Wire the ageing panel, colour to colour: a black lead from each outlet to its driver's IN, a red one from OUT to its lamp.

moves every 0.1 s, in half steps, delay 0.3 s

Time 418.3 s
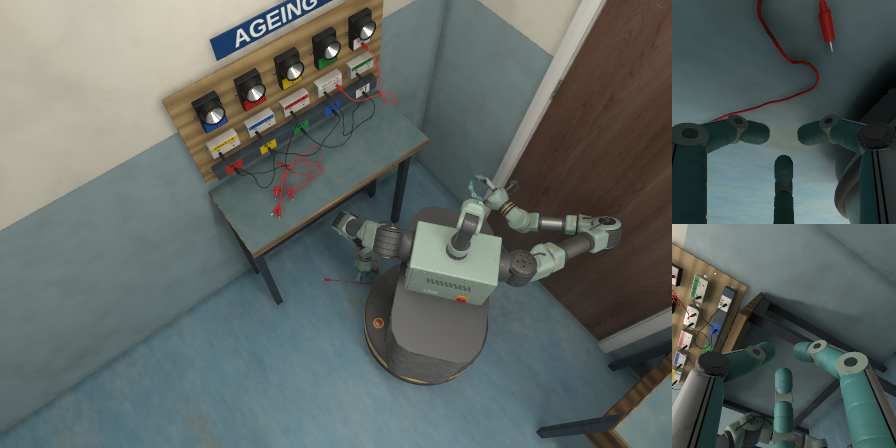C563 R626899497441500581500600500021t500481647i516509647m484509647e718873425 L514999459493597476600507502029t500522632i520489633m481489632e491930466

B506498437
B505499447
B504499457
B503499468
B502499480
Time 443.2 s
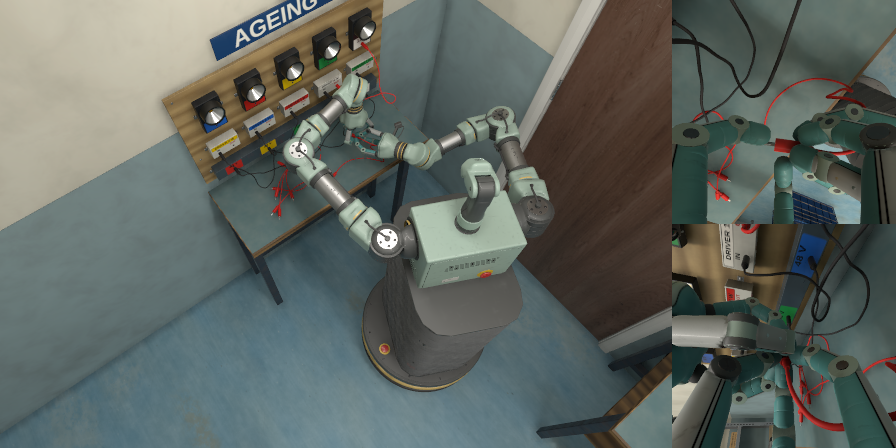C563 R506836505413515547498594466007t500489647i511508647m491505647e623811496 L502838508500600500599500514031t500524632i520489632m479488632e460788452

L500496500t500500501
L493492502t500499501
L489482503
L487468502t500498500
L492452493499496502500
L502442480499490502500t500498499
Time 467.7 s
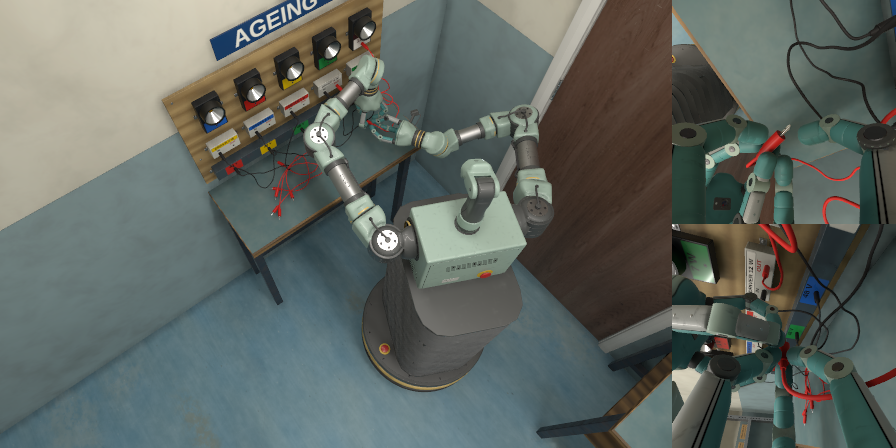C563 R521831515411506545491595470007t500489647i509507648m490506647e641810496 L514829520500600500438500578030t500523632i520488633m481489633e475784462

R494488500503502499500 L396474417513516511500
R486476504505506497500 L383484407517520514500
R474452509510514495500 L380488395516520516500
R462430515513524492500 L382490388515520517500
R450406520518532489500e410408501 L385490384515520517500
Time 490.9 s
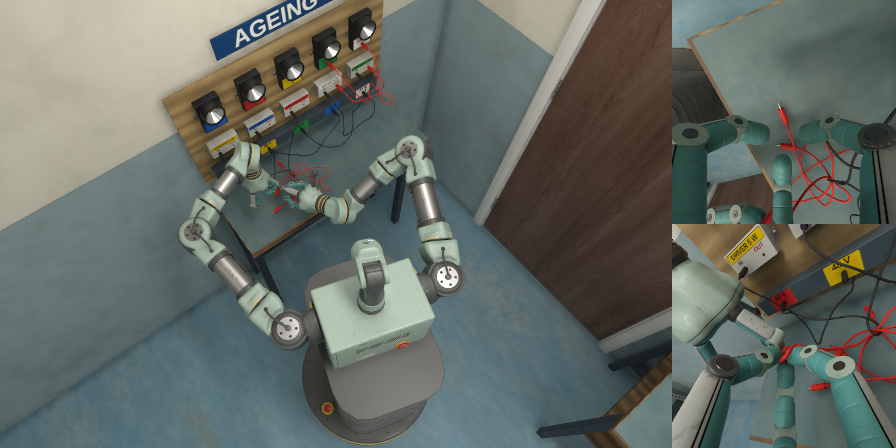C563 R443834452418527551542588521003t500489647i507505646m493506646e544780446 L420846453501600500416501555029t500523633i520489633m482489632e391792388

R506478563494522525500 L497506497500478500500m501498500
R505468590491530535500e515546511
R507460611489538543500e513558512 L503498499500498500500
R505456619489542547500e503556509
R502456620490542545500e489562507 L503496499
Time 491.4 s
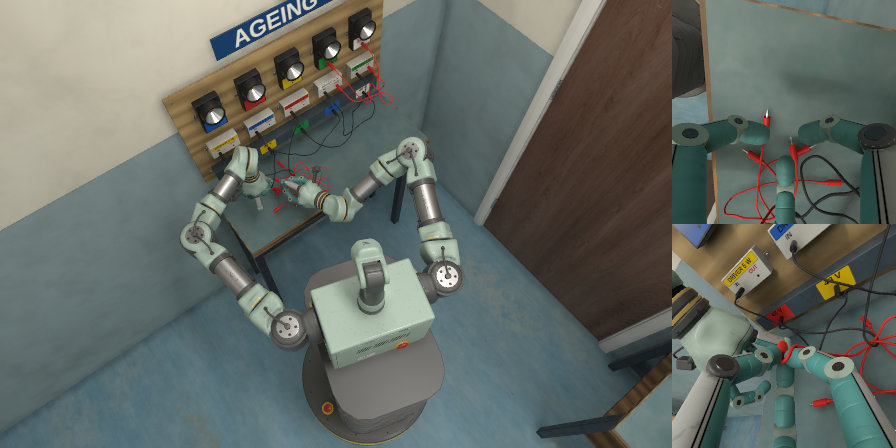C563 R443832459421520558535592516002t500489646i507505646m495505645e546783447 L418851453500600500403500524030t500523633i520489633m479489633e391797388

R496462614492536539500e480546502
R485470602492526531500t500507497i493495496m505496497
R476478585495518522500i493494496m506495497
R470488568t500509496i492494495m507495496
R472492550i491493494m507494495
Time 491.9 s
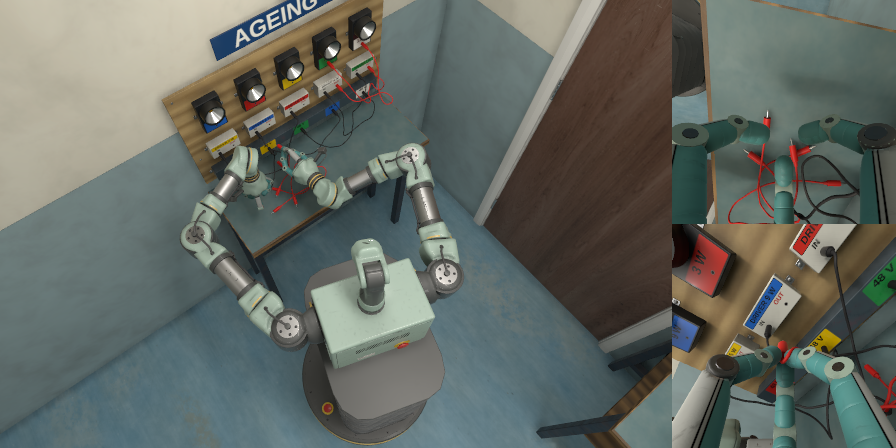C563 R443823485437503577507600502002t500489647i506505645m495505645e546794449 L418851453500600500403500524030t500523633i520489633m480488633e391797388

R479496533
R488496517
hold
hold
hold
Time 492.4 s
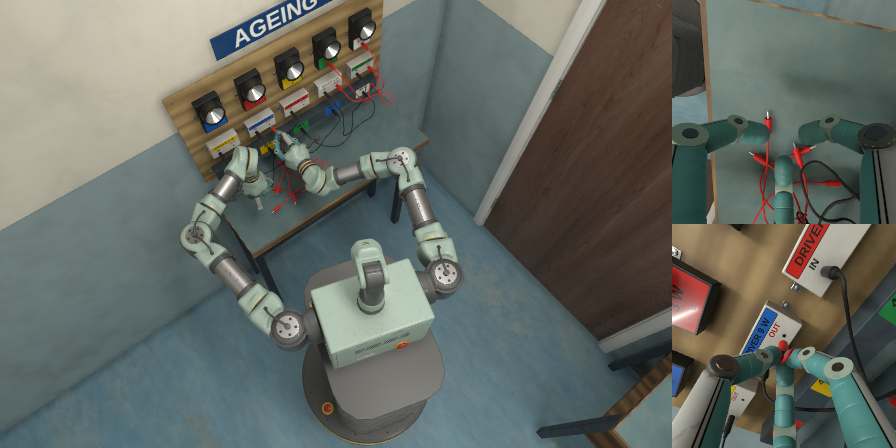C563 R437821499441500581500600500001t500489647i506505645m495504645e538797448 L418851453500600500403500524030t500523633i520489633m480488633e391797388

hold
hold
hold
hold
hold
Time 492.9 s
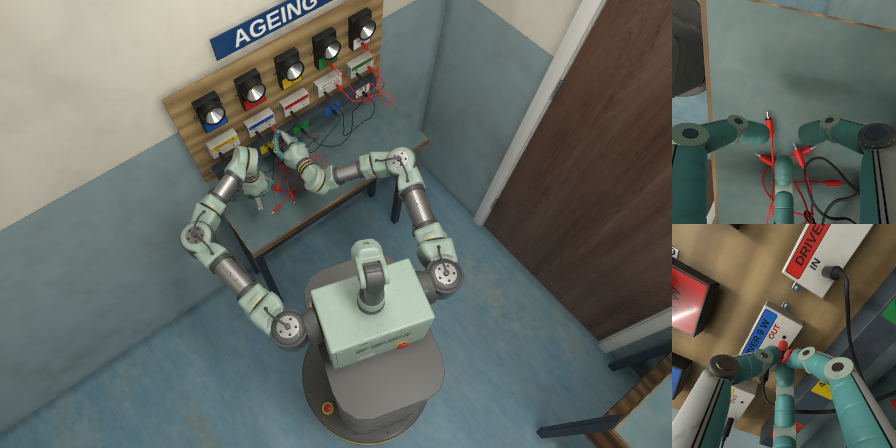C563 R437821499441500581500600500001t500489647i506505645m495504645e538797448 L418851453500600500403500524030t500523633i520489633m480488633e391797388

hold
hold
hold
Rt500512494i489492493m510493494
Rt500518490i481487486m517489487
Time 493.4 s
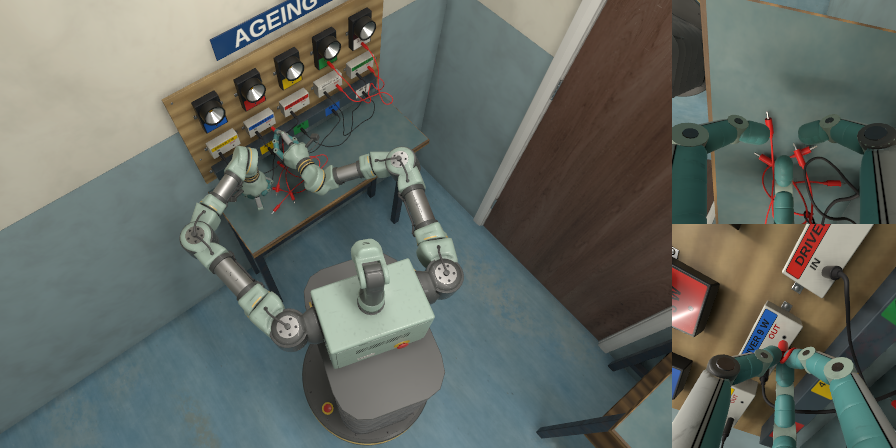C563 R437821499441500581500600500001t500489647i506505645m495504645e538797448 L418851453500600500403500524030t500523633i520489633m480488633e391797388

Rt500521487i477485482m521486483
Rt500521487i477485481m521486482
Rt500521487
hold
hold
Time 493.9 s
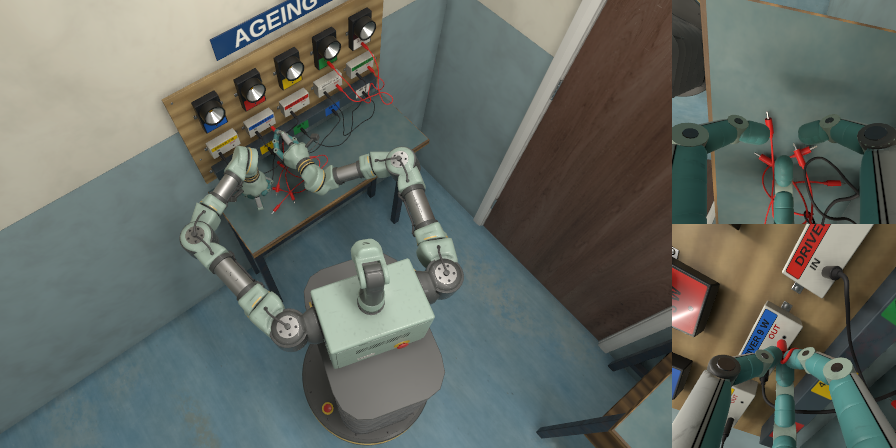C563 R437821499441500581500600500000t500490646i505505645m495504645e538797448 L418851453500600500403500524030t500523633i520489633m480488633e391797388

R503498499492500493500
R502496501485500489500
R499496502485498489500
R499496504
R496498507
R494496511
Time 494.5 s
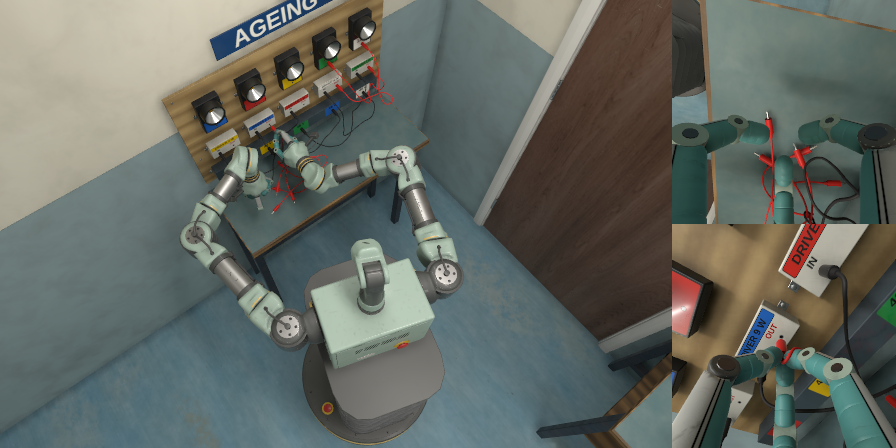C563 R437821499441508580505600494000t500490646i505505645m495504645e538793447 L418851453500600500403500524030t500523633i520489633m480488633e391797388

R492496512
R490496512
R490498512
R492498512
hold
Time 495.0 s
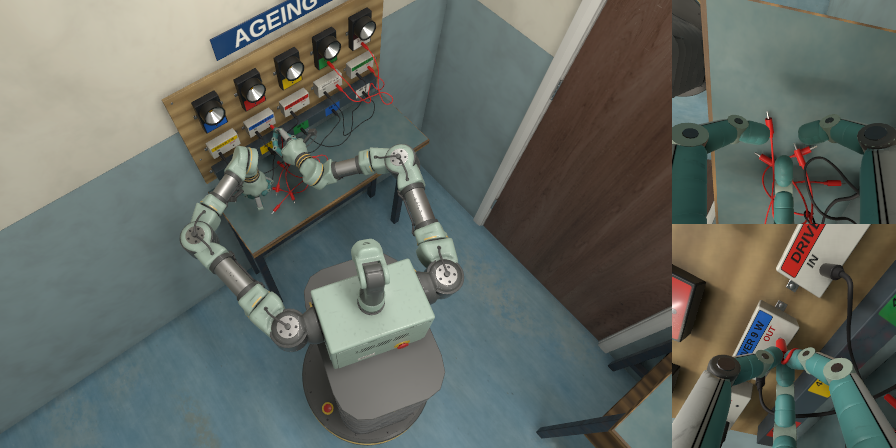C563 R436821501441509580506600493000t500490646i505506646m496504645e537793447 L418851453500600500403500524030t500523633i520489633m480488633e391797388

hold
hold
hold
hold
hold
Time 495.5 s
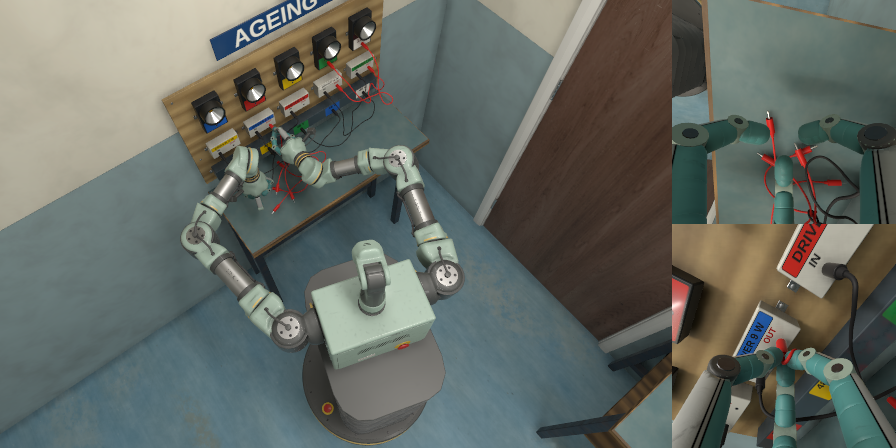C563 R435821502441509580506600493000t500490646i505506646m496504644e536793447 L418851453500600500403500524030t500523633i520489633m480488633e391797388

hold
hold
hold
hold
R499496502
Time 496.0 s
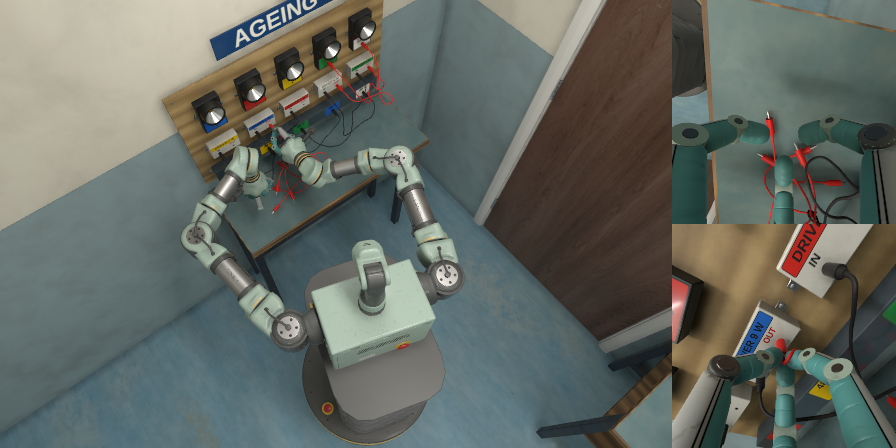C563 R435821502441509580506600493000t500490646i505506646m496504644e536793447 L418851453500600500403500524030t500523633i520489633m480488633e391797388

R503496499m521486483
Rt500514492i484488487m514490489
Rt500502497i498496496m501498497
Rt500494501i508501501m491503502
Rt500493501i510502502m489504503
Rt500493501i511503502m489504503
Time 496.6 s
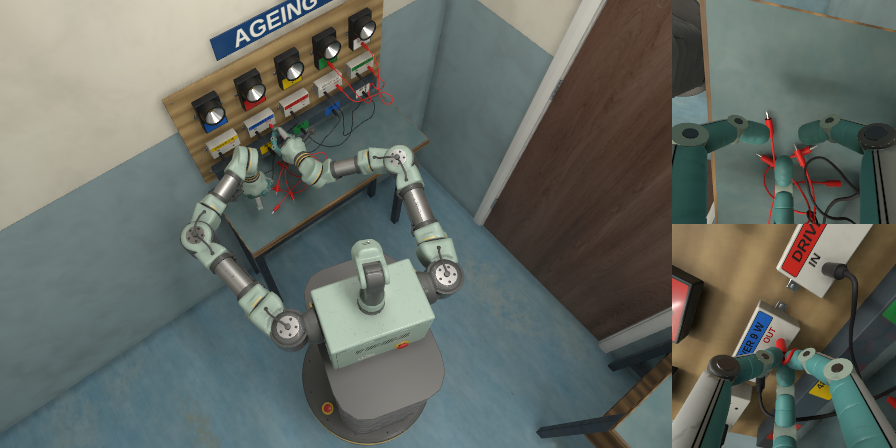C563 R435821502441509580506600493001t500489646i505506645m496505644e536793447 L418851453500600500403500524030t500523633i520489633m480488633e391797388

Rt500496501i510502502m495502501
Rt500499500i509502502m499501500
Rt500501500
R503498503503502503500
R500498508508502507500i507501502
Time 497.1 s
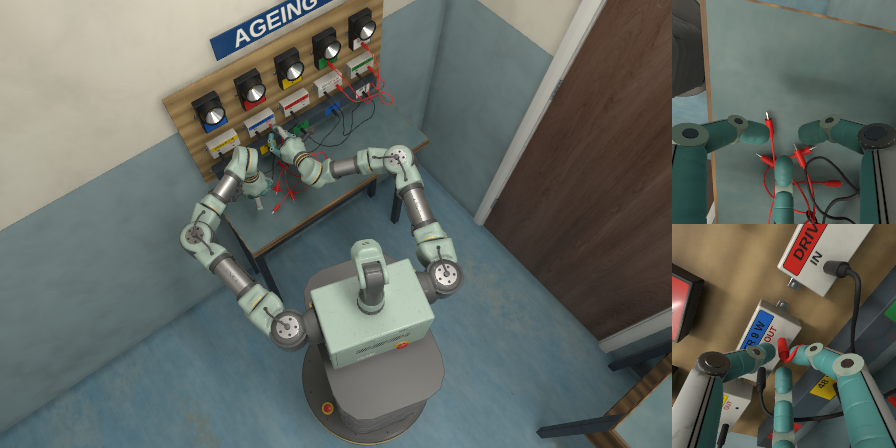C563 R435821502440509580506600493018t500482647i513508646m485509647e536793447 L418851453500600500403500524030t500523633i520489633m480488633e391797388

R496500511512502510500e482528498
R496500511513502511500
R498498508
R501498504505500504500
R503496503i506502503
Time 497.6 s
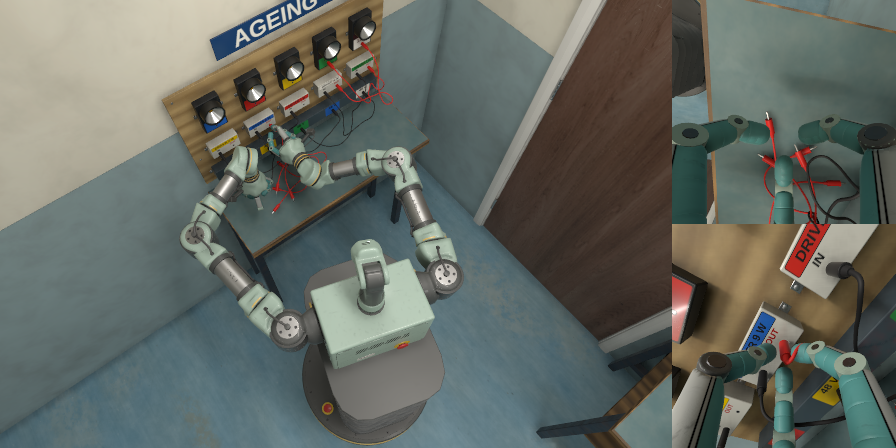C563 R434821503441504581502600497018t500483647i515508646m485509647e535795447 L418851453500600500403500524030t500523633i520489633m480488633e391797388

Rt500504500i505502502m504498500
Rt500505500i502501501m504497500
Rt500505500i502501501m504497500
Rt500505500i502501501m505497500
Rt500505500m505497500
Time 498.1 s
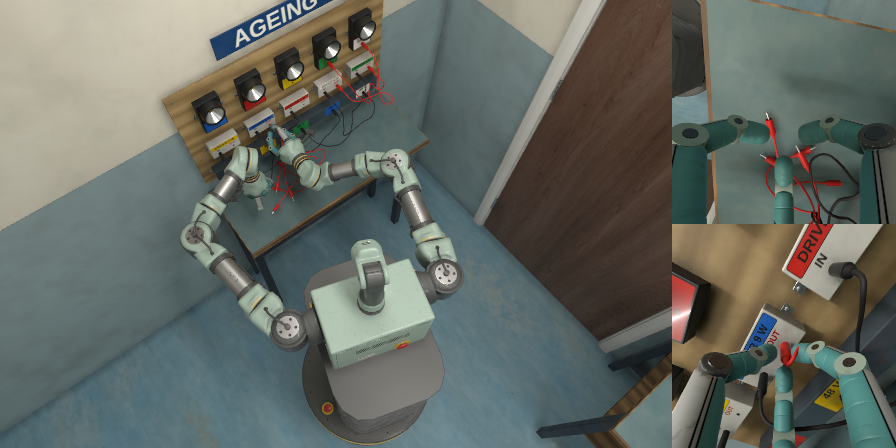C563 R433821503441500581500600500014t500486647i514508646m487507647e534797447 L418851453500600500403500524030t500523633i520489633m480488633e391797388

Rt500499500m505497500
Rt500501499i502500501m501499499
Rt500510495i492494496m511494493
Rt500518490i483489489m520489485
Rt500523486i477485483m526485479
Rt500522487i477485484
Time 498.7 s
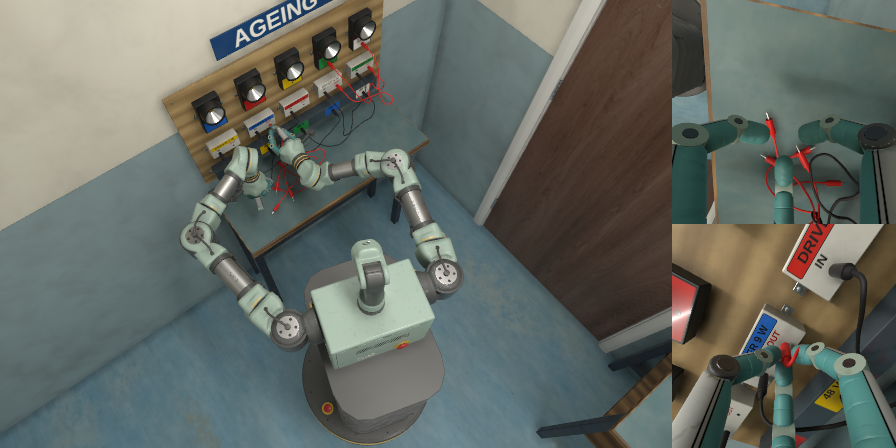C563 R433821504441500581500600500008t500488647i513509645m492504647e534797447 L418851453500600500403500524030t500523633i520489633m480488633e391797388

hold
hold
hold
hold
hold
